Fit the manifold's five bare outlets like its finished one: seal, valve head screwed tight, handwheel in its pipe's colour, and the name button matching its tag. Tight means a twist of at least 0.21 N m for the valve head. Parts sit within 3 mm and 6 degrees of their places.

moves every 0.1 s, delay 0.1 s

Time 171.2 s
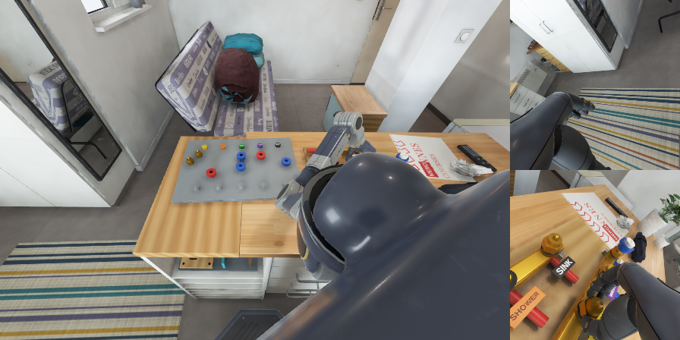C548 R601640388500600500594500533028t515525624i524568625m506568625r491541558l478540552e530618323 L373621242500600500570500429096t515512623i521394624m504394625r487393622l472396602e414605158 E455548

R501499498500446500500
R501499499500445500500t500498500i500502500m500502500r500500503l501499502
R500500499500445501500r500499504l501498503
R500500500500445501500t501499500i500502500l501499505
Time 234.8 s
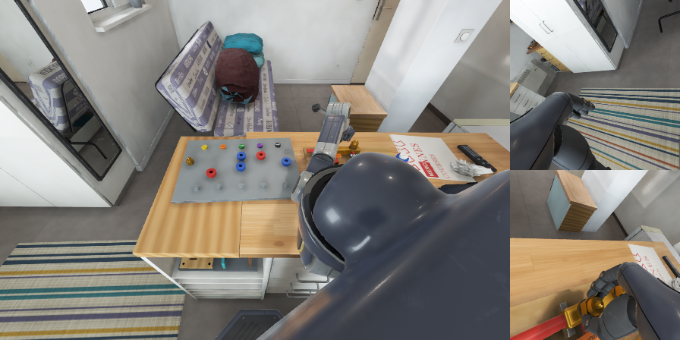C548 R589641417499600501587501549023t516529624i524567625m507568625r490542557l478542551e539606334 L373621242500600500570500429096t515512623i521394624m504394625r487393622l472396602e414605157 E455548

R500499498499531499500t500506498i500498499r500501500
R500498498500513499500t500503499i500499499m500498499
R500498497500498500500t500501500i500500501m500499500r500499500
R500498497500482500500t500499500i500502500m500501500r500499500
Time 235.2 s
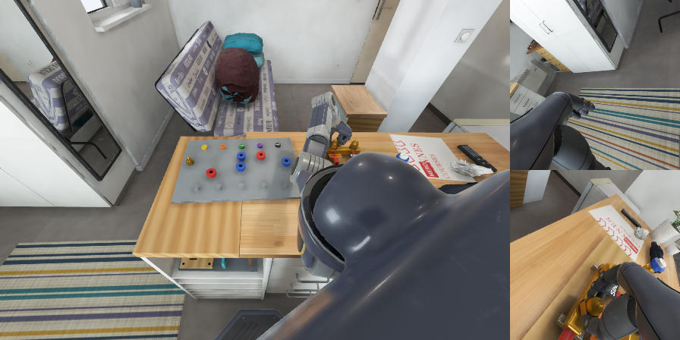C548 R589641417500600500599500513025t517528624i524567625m507568625r490543556l478542551e538601338 L373621242500600500570500429096t515512623i521394624m504394625r487393622l472396602e414605157 E455548

R500499498500464501500t500498500i500503500m500503500
R500499498500452501500t499497500i500504500m500504500
R501499499500448500500t499496500m500504500e516520479
R500499499501448500500t499496500i500501500r500500501l500500501
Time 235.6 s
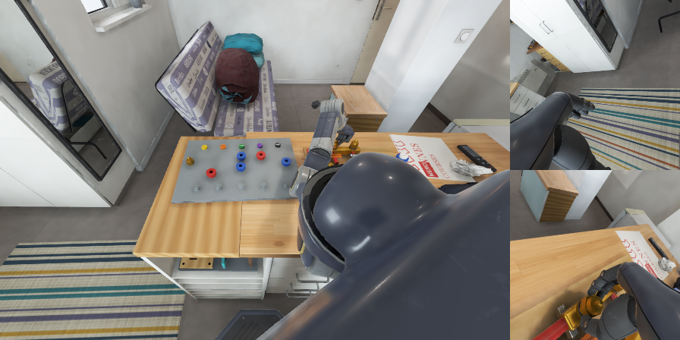C548 R589641417499600499576501565031t517525624i524571625m507571625r490542556l478542551e541611330 L373621242500600500570500429096t515512623i521394624m504394625r487393622l472396602e414605157 E455548

R500500499501448500500m499500500r500500503l500499504
R501500500501447500500t499504500i500494500m499495500r500499510l501497509
R501499500500446501500i500495500
R501498499500450501500t499505500m500495500
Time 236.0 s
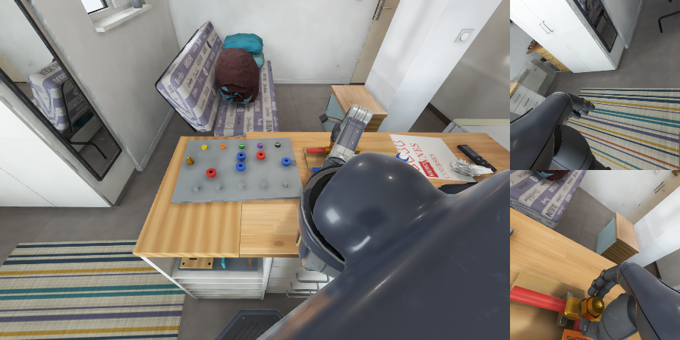C548 R589641417501600499506501600030t516524624i524569626m506570625r490541563l479539557e552607330 L373621242500600500570500429096t515512623i521394624m504394625r487393622l472396602e414605158 E455548

R500498499501465501500t500503499m500498499r500500501l500500501
R500498499501482501500t500509498i499496499m500496499r500500498l500501498
R500498499501498501500t501516496i499493498m500494498r500500497l501500497
R500498499500512501500t500511497i499495498m500496498r500500497l501500497
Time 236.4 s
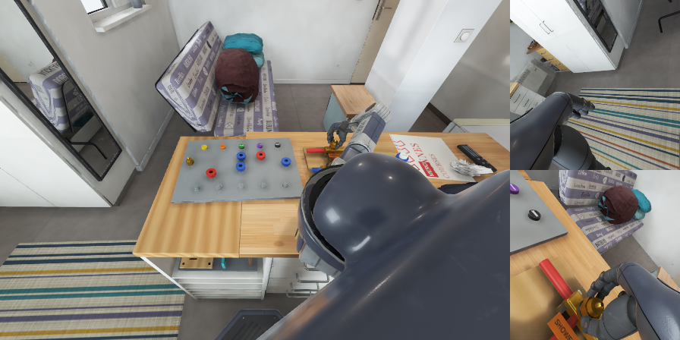C548 R589641417500600500463500593025t516527624i523566625m506567625r490540565l479539559e558600332 L373621242500600500570500429096t515512623i521394624m504394625r487393622l472396602e414605158 E455548

R499499499500529500500t500511497m500496498r500500497l501500497
R500499499500543500500t500512497i499495499m500495498r500500497
R500498499500548500500t501514496i499494499m500494498r500500497l500500498
R500498499500549500500t502515496m500493498r500500497l500500498
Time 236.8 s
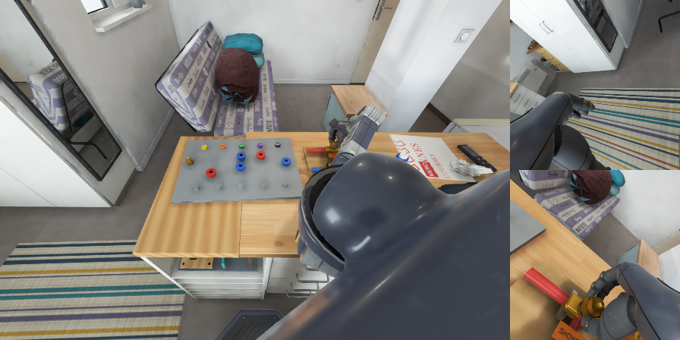C548 R589641417499600500511501599023t515528624i523566625m506567625r490540561l479539555e549610328 L373621242500600500570500429096t515512623i521394624m504394625r487393622l472396602e414605157 E455548

R500498499500549500500t502516496i499492498m500491498l500500498
R501498499500545499500t502515496r500501497l500501498
R501498499500533499500
R501498498500519500500t501512497i499494499m499494498l500501499
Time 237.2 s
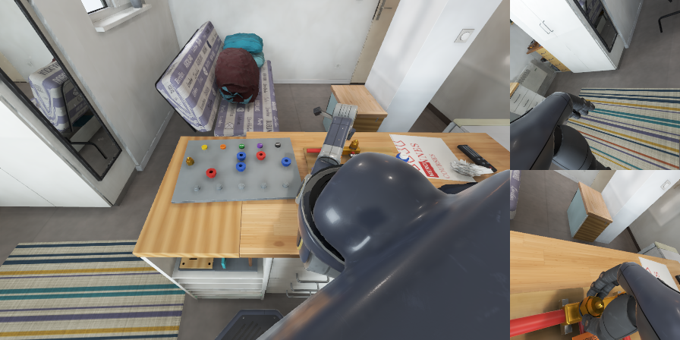C548 R589641417500600500572500570023t516528624i524565625m507567625r491541558l479540553e541611329 L373621242500600500570500429096t515512623i521394624m504394625r487393622l472396602e414605157 E455548

R500498498500508500500t500509498i499496499m499495498r499501499l500501499
Rt500506498i499496499m500496498r499501499l500501499
Rt500504499i500497499m500497499l500501499
Rt500503499i500498499m500498499r500501501l500500501
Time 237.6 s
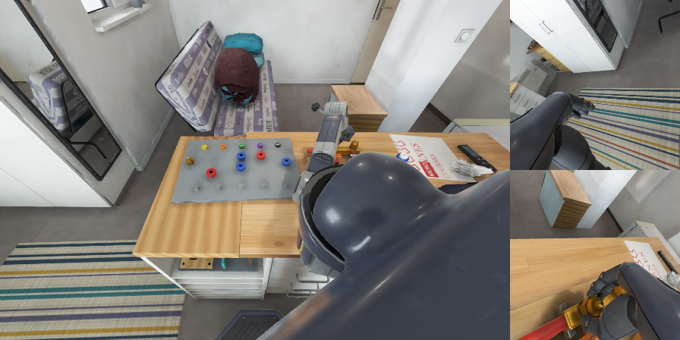C548 R589641417500600500579500561025t516527624i524566625m506567625r490542557l478541552e541610330 L373621242500600500570500429096t515512623i521394624m504394625r487393622l472396602e414605157 E455548

Rr500500501l500500501
Rt500501500i499499500m500499500
R500498499500498500500t500499500i499501500m500501500r500500499l500500499
R500498499500493500500t500498500i500502500m500502500r500500499
R500498498500486500500t500497500i500503500m500503500
R500499498500470500500t500496500i500504500m500504500
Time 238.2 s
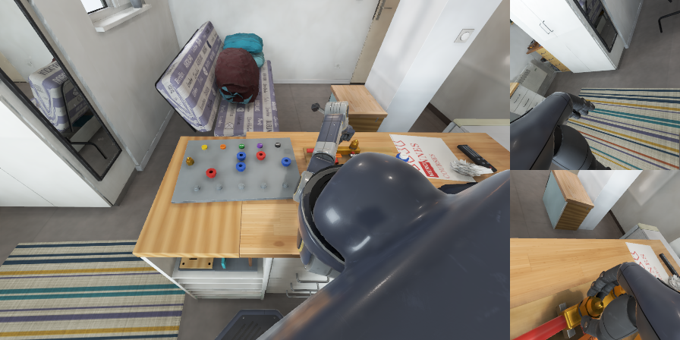C548 R589640418500600500574500567028t516526624i524568625m506569625r490542557l478541552e542611329 L373621242500600500570500429096t515512623i521394624m504394625r487393622l472396602e414605157 E455548

R500500498500455501500t500497500m500502500r500499502l501500501
R500500498500449501500i500502500
R500500499501448500500t499506500i500495500m500494500r500499509l501498508
R501500499501448500500t499509500i500491500m500491500r500499508
